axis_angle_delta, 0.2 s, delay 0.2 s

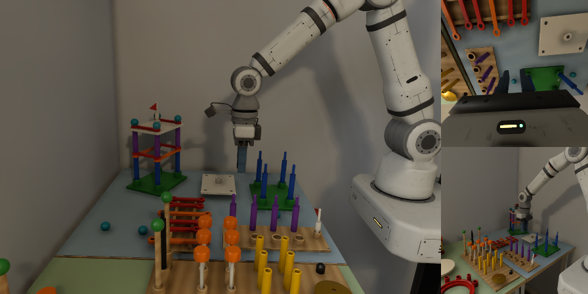R 527 45 135, -1 0 -100, 2 -100 0, 23. Camera 585 856 433, 0 -96 -29, -100 -1 4

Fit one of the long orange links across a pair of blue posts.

position: 10.2 3.4 -4.7; rotation: 0.56 -0.83 0.02 0.4
